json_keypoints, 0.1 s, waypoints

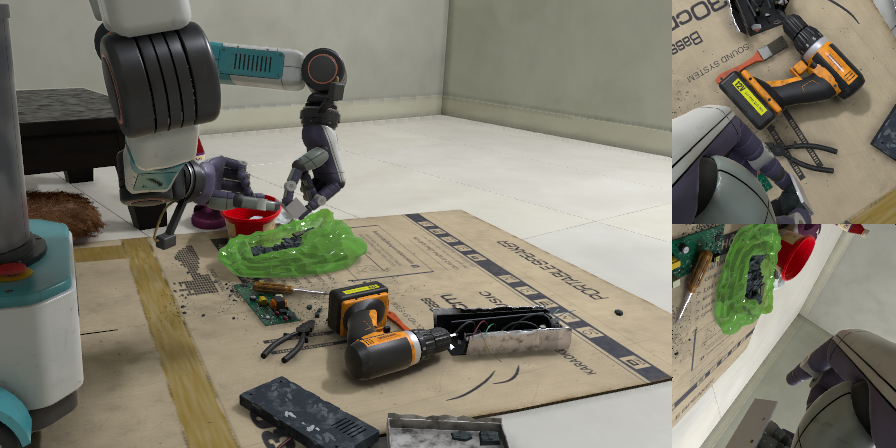R 419 113 234, 97 -9 -22, 7 99 -11, 53, tips 15 -2 122, 16 96 121, 6 36 87, -9 31 78, -18 32 71. L 466 87 231, -73 -24 -64, -67 7 74, 3, tips 16 -30 122, 16 -63 122, 7 -33 70, -8 -29 64, -17 -31 56. Camera 131 -955 530, 34 89 -29, 94 -35 3
{"right": {"points": [303.0, 124.6, 261.0, 416.9, 77.4, 238.1, 421.9, 149.6, 230.2], "thumb": [15.0, -1.7, 121.9], "index": [15.6, 95.9, 120.8], "middle": [6.4, 36.4, 86.7], "ring": [-8.5, 31.2, 78.3], "little": [-18.3, 32.0, 70.5]}, "left": {"points": [553.1, 116.3, 307.9, 458.3, 87.7, 239.2, 473.6, 86.1, 222.4], "thumb": [15.6, -30.3, 121.6], "index": [15.6, -63.2, 122.3], "middle": [6.6, -32.8, 70.2], "ring": [-8.2, -29.0, 64.2], "little": [-17.2, -31.4, 56.2]}}

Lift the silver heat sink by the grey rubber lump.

{"right": {"points": [302.4, 125.3, 261.7, 416.0, 77.4, 238.3, 421.4, 150.0, 230.5], "thumb": [15.0, -1.8, 121.7], "index": [15.6, 96.1, 120.5], "middle": [6.4, 36.7, 86.6], "ring": [-8.7, 31.3, 77.8], "little": [-17.7, 32.3, 70.8]}, "left": {"points": [552.8, 116.8, 308.1, 459.1, 87.7, 238.2, 472.6, 86.5, 223.5], "thumb": [17.2, -50.9, 114.4], "index": [18.5, -44.7, 117.6], "middle": [6.6, -32.9, 70.2], "ring": [-8.4, -29.0, 62.7], "little": [-16.7, -31.0, 57.4]}}
